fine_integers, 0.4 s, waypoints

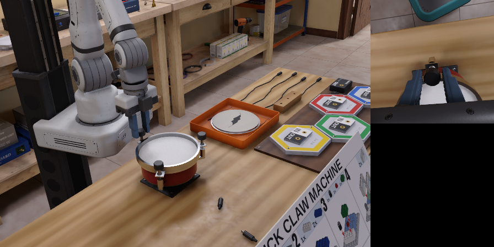R 317 -173 124, 0 0 -100, 36 93 0, 29. Base. Camera 823 -1017 673, -35 80 -48, 93 37 -5
31714,-17285,12401,5731,30875,13,2931,0,0,0

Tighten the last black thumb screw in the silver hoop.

31725,-17293,12386,1009,31396,6,3827,0,-1,-2
